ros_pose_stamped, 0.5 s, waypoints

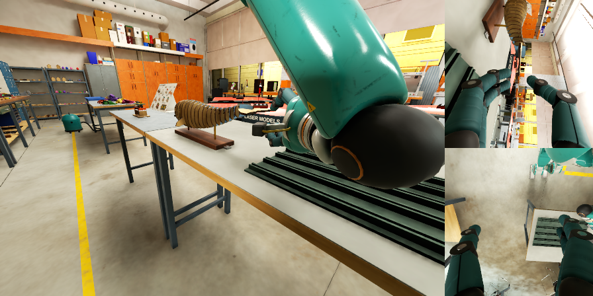R 292 -329 1332, 0 0 -100, 0 100 0, 126, tips 0 -75 146, 12 74 147, -12 74 147. L 531 217 1001, 68 73 -6, 3 5 100, 26, tips 0 22 145, 12 -21 147, -12 -21 147. Base. Head 41 20. Camera 178 61 1063, 71 62 -34, 66 -75 0
right_pose: {position: {x: 0.2915, y: -0.3288, z: 1.3324}, orientation: {x: 0.000, y: 1.000, z: -0.001, w: 0.002}}
right_gripper: {position: 0.1261}
right_thumb: {thumb_x: 0.0000, thumb_y: -0.0749, thumb_z: 0.1456}
right_index: {index_x: 0.0115, index_y: 0.0736, index_z: 0.1467}
right_middle: {middle_x: -0.0115, middle_y: 0.0736, middle_z: 0.1467}
left_pose: {position: {x: 0.5315, y: 0.2173, z: 1.0013}, orientation: {x: 0.265, y: 0.677, z: 0.638, w: 0.255}}
left_gripper: {position: 0.0257}
left_thumb: {thumb_x: 0.0000, thumb_y: 0.0219, thumb_z: 0.1450}
left_index: {index_x: 0.0115, index_y: -0.0209, index_z: 0.1466}
left_middle: {middle_x: -0.0115, middle_y: -0.0210, middle_z: 0.1467}
base: {forward: 0.0000, left: 0.0000, turn_left: 0.000}
head: {pan: 0.719, tilt: 0.349}

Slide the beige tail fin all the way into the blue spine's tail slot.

right_pose: {position: {x: 0.2915, y: -0.3287, z: 1.3326}, orientation: {x: 0.000, y: 1.000, z: -0.001, w: 0.002}}
left_pose: {position: {x: 0.5275, y: 0.2112, z: 1.0013}, orientation: {x: 0.264, y: 0.677, z: 0.638, w: 0.254}}
left_gripper: {position: 0.0259}
left_thumb: {thumb_x: 0.0000, thumb_y: 0.0220, thumb_z: 0.1450}
left_index: {index_x: 0.0115, index_y: -0.0210, index_z: 0.1465}
left_middle: {middle_x: -0.0115, middle_y: -0.0213, middle_z: 0.1467}
head: {pan: 0.718, tilt: 0.349}
